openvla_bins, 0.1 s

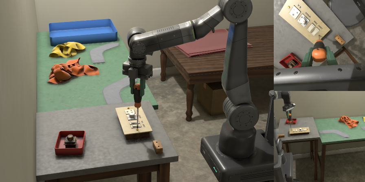R 3 3 1631, 0 89 46, 87 22 -43, 31. Base. Camera 960, -1 -89 -45

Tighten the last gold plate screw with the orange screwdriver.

128 128 128 128 89 108 50 128 128 128
